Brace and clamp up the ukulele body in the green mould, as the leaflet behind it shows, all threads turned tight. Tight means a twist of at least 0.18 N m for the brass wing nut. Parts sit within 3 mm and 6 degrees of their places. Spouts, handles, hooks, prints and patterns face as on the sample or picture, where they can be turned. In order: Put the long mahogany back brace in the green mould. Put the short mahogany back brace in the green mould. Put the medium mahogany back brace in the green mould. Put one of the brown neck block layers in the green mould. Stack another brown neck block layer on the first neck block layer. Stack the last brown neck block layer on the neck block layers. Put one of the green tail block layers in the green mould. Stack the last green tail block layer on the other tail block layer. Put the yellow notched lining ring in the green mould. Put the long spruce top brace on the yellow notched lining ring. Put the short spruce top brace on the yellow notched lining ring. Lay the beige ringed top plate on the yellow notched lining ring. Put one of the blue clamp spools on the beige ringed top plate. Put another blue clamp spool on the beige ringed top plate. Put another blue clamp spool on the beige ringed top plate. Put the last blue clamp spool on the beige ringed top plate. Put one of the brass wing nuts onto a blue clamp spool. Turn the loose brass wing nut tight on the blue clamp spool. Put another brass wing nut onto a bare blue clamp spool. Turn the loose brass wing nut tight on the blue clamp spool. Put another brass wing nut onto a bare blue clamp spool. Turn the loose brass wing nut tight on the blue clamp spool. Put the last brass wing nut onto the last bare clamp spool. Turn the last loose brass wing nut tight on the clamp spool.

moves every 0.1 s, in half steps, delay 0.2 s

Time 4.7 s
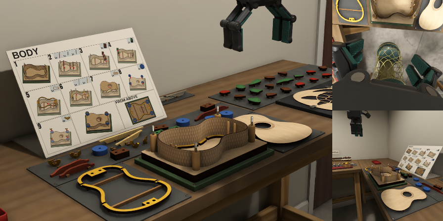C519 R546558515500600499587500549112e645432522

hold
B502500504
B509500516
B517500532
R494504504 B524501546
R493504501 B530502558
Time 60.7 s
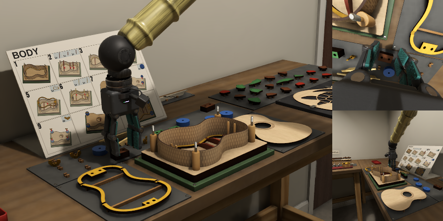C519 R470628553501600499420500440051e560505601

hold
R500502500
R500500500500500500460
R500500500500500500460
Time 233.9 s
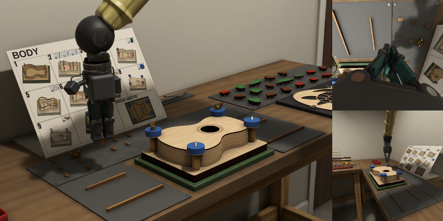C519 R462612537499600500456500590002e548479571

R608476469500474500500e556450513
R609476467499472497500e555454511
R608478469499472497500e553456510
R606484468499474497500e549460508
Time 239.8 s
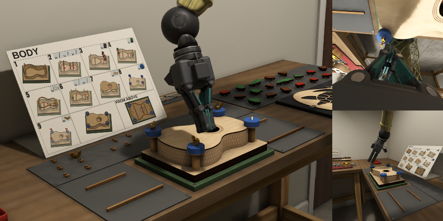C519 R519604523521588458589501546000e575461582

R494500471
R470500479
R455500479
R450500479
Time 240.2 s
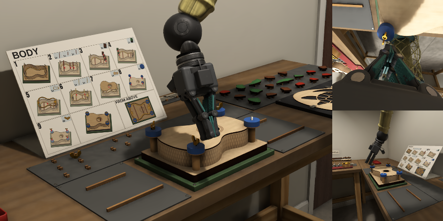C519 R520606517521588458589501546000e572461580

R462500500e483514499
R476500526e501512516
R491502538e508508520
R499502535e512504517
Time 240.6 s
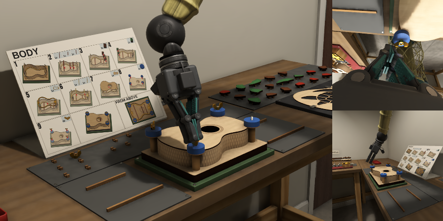C519 R511606514522588458589500546000e567463577

R513500528e517500515
R525500523e524494516
R535500519e524490514
R540500514e523490511
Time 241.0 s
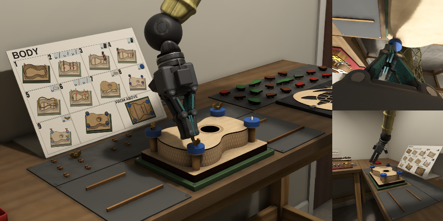C519 R510606522521588457589501546000e569465581

R534502498e514490502
R523502484e505492494
R522502468501500498500e495492487
R517502459e488494483
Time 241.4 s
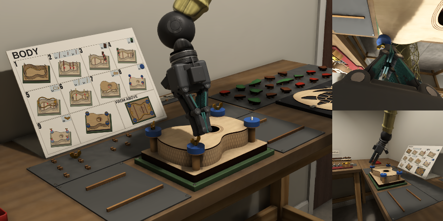C519 R517606524521588457589501546000e574463584

R497504465e479502483
R470502475e474508485
R453500478e467512485
R450500479e467514485
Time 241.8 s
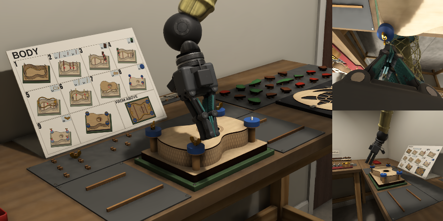C519 R520606518521588458589500545000e572461580

R462500500
R476500526
R489500537
R499502535
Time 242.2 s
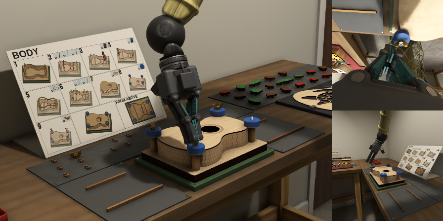C519 R511606514522588458589500546000e566464578

R513500528
R525500523
R535498519
R540500514
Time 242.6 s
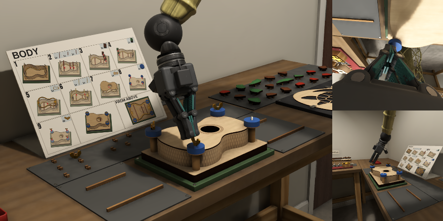C519 R510607522521588457589500546000e569465581

R533502500
R523502484e505494498
R520502467e497496492
R517504459
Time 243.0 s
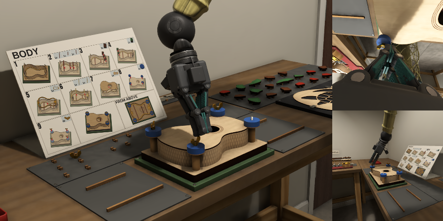C519 R517606524521588457589501545000e574462583

R497504463
R474502475
R473500487
hold
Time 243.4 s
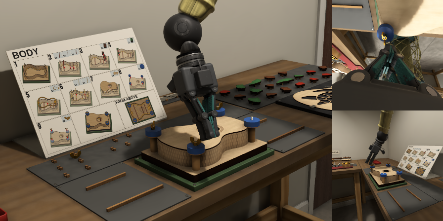C519 R520607518521588458589500545000e572461581

hold
hold
R478500490
R461500484
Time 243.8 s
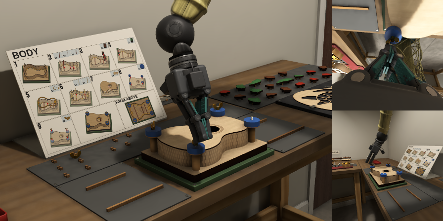C519 R517607516522588458589500546000e570462579

R464500501
R477500525
R489502537
R499502535
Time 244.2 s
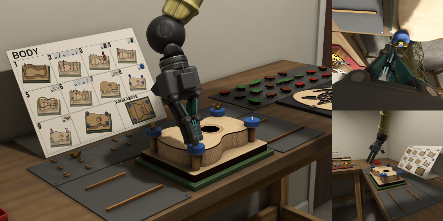C519 R511607515522588458589500546000e566464577

R513502528e519500520
R525500523e525496521
R535500519
R540500514
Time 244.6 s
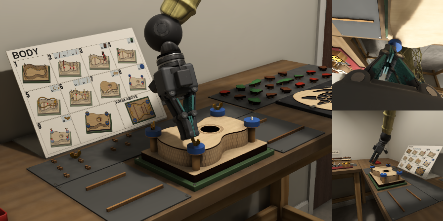C519 R510607522521588457589500545000e569465581

R533502500
R523502484
R522502468
R519502460
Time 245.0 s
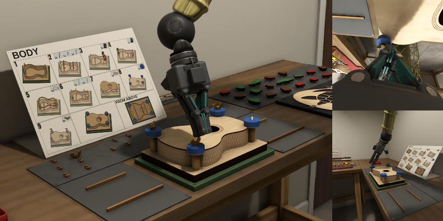C519 R517607524521588457589501545000e574463584

R497504465
R471502473
R454500476
R450500479e470516488
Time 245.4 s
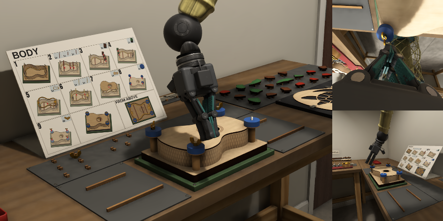C519 R520607518521588458589500545000e572461580

R462500502e485516504
R476500526
R492502536
R501500531
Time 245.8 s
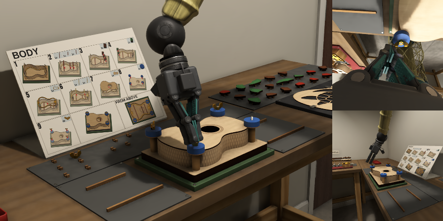C519 R511607515522588458589500546000e566464578

R503488517
R503478504504500502534
R504486500513500506500
R507500499523500511500
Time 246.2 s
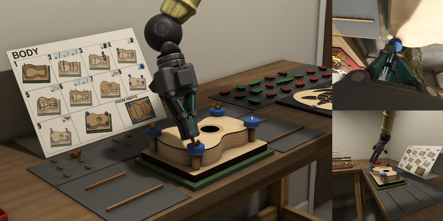C519 R510606521521588457589500545000e569465581

R508506502531500515500
R509506500533500515500
R511506501532500517500
R510506502532500517500
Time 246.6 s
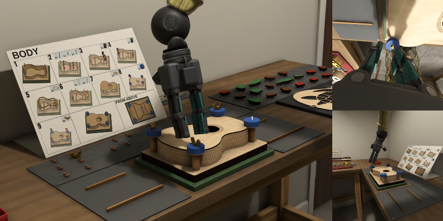C519 R511605521515595471589500545034e569454567

R510508502529500514500
R506510501523500511500
R504514502514500507500
R502516501
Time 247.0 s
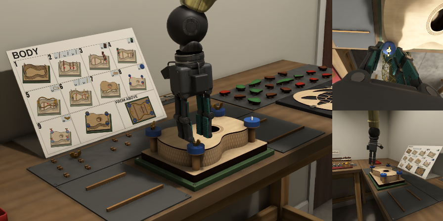C519 R513606522503600493589500545034e566442540

R499512502
hold
hold
R501498498500500500466
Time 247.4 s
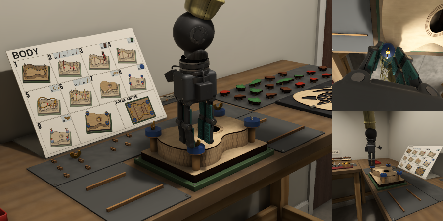C519 R514609522500600499589500545034e563442530

hold
hold
hold
hold
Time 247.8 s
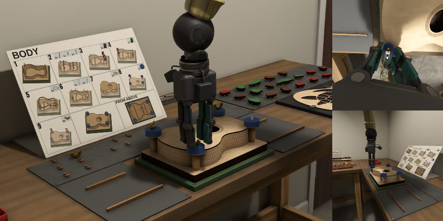C519 R514609522500600499589500546020e563442530

hold
hold
hold
R501500498500544500500e497498479
R501500498501588498500
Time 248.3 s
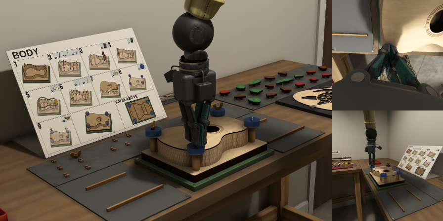C519 R513609522500600499589500545002e563442530

R503500499501604498500
R503500499501602498500e495498460
R503500499501600498500e499500484
R503500499501598498500e499500493
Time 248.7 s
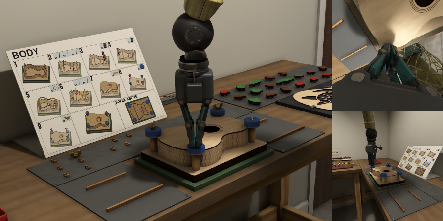C519 R513609522500600499599500488002e562441522

R505500498501588498500e498500495
R505500498501580498500e499500497
R505500498501568498500e500500500
R505500498501556498500e499502497
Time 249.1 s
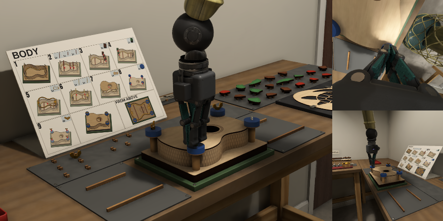C519 R513609522500600499569500428002e562441520

R505500498501536498500
hold
hold
R500500500500500500500
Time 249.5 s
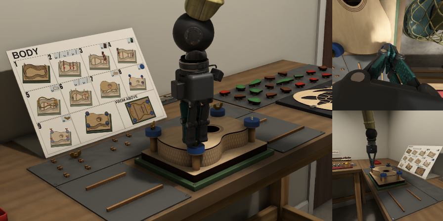C519 R513609522499600499543500410002e562441520

hold
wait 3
R501500498500500500510
R501500498500502500507
hold
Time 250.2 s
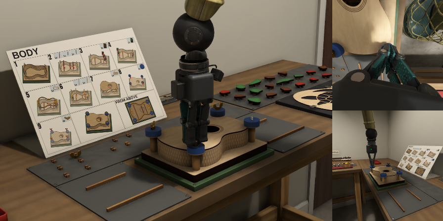C519 R513609522499600499543500410002e562441520

R500498500500500500500
R502492501501502498500
R503478499
R487466505501500498513
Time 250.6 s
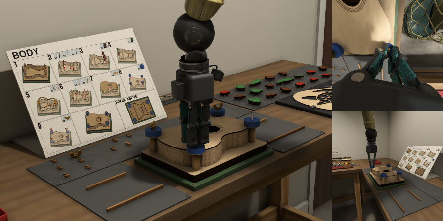C519 R513609522499600499543500410013e562441519

R457462520
R426474538500496500500e493510530
R402494548500494500500e468530540
R394514551500494500500e450546540
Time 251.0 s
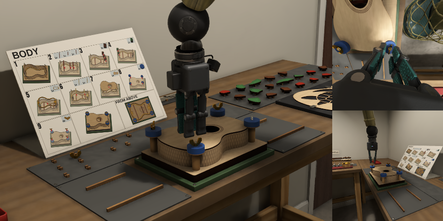C519 R509603524500600500542500409026e565438519

R392522550500494500500e443556537
R392526550502494501500e441560536
R392528550501494503500e443564537
R393532553501494503500e443570535
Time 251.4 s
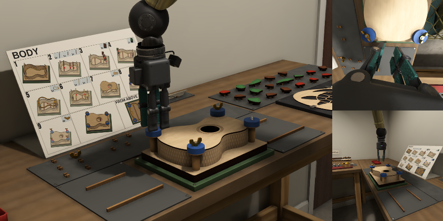C519 R488604535501600500546499411026e556447528

R394532551501494503500e444574533
R395534549501494503500e445578531
R395536549501494503500e445584531
R401542546502496501500e449588529
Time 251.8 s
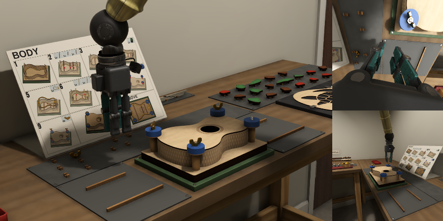C519 R465611546501600500550499413026e544462536

R409544543502496501500
R428542535501496503500
R457534520
R483522507
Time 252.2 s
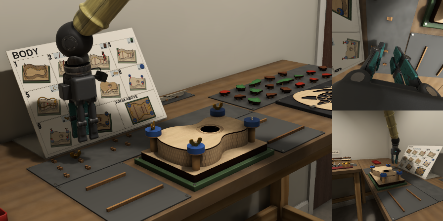C519 R443619556502600500553499415026e532482543

R496510500
hold
R501500498502500501500
hold
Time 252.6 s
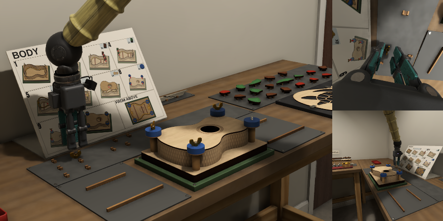C519 R437624559500600500554500416026e529489545

hold
hold
hold
hold
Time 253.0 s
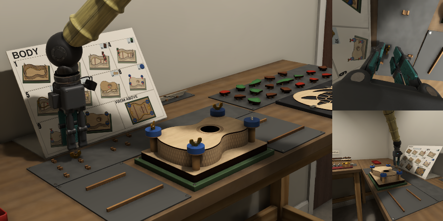C519 R437624559500600501554501416026e529489544

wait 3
R500506500
R500514500
R500524500
R500528500
R500526500
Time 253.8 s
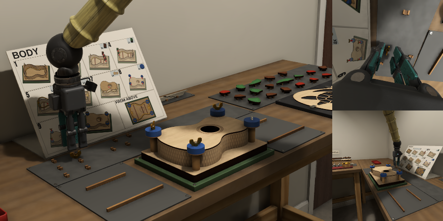C519 R438626559500600501554501416026e528490544

R498516499
R499508497
R501502498
hold
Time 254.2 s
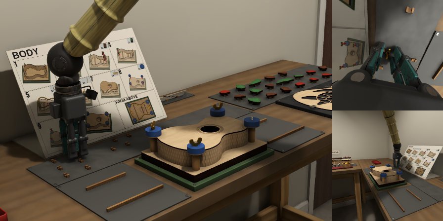C519 R437631559500600501554501416026e527493544

R500500500500500500474
R500500500
hold
hold
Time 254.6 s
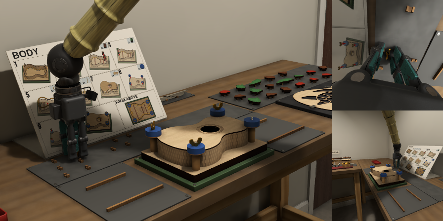C519 R437631559500600501554501416023e527493544

hold
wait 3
R502482501
R504462500500498500500
R518436500500484500500e530448512
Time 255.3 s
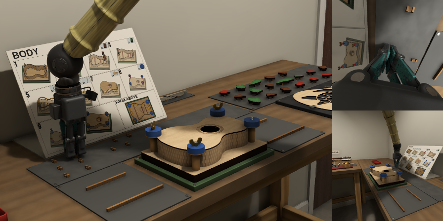C519 R437631559500600501554501416002e527493544

R538420500500466500500e546430524
R556424502500450500500e557424534
R570440502498438499500
R574456502499432497500
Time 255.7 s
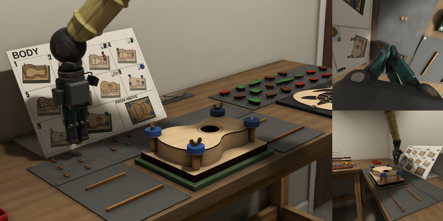C519 R441619559500600501564501423002e532483546

R574468502499430497500
R575476500499430497500e558458554
R577478501501428498500e561464558
R576482503501430498500
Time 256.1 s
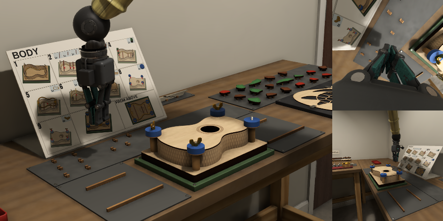C519 R457609560499600501592501462002e545469555

R576486503499432497500
R574486502499432497500
R574488502499430497500e562484556
R575490500501430498500e563490559
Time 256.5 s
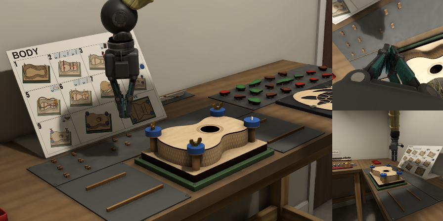C519 R473605560500600501599500513002e559462566

R577494501501430498500
R574494502498432499500
R574492502499432497500
R574494502501432498500e564500552
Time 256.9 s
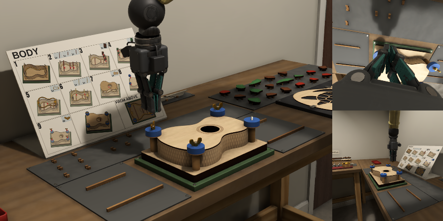C519 R490603560500600501579500561002e572459577

R575496500501430498500e565504553
R574496502501432498500e565506549
R574496502501432498500e566508547
R575496500501432498500e567510545
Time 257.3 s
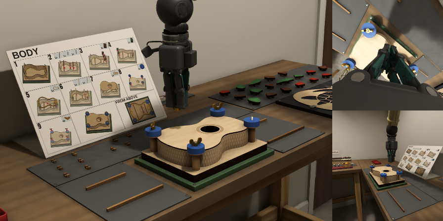C519 R506602560499600501538499593002e586458589

R575496500499430497500e568512543
R574496502499432497500e569514542
R574498502501432498500e570516540
R574500502501432498500e571518538
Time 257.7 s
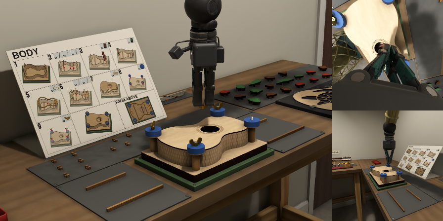C519 R522601561499600501486499599002e601460598

R572502501501432498500e570520535
R572504501501432498500e570522534
R571508500501436498500e563522530
R553514501501452498500e541520522
